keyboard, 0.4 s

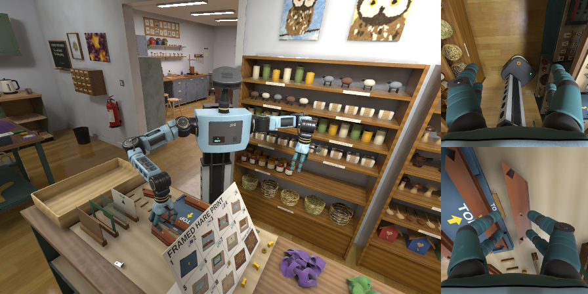R -223 705 690, 0 100 0, -74 0 -67, 41, tips 19 -29 131, 19 28 131, -19 28 131, -19 -28 131. L 451 548 984, 0 100 0, -57 0 -82, 112, tips 19 66 131, 19 -66 131, -19 -66 131, -19 66 131. Base. Camera 787, 2 42 91, 100 -4 0

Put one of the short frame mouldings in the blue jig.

R> a4 f2 s5 q4
